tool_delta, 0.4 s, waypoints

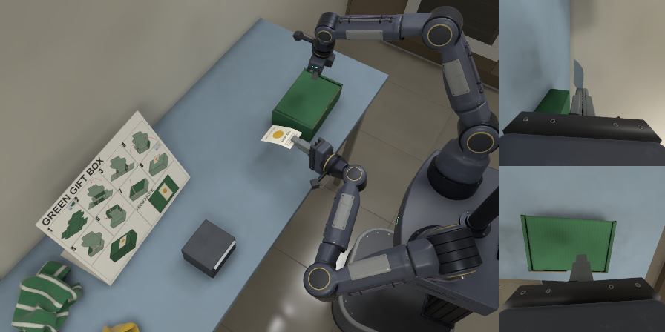R 224 1119 1061, -4 100 9, 39 -6 92, 0. L 145 1144 807, -73 10 68, -7 -99 7, 0. Base. Camera 1284, 0 85 53, 100 0 0

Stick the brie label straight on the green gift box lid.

R524528505505494512503 L355503539504501500499 B500500500
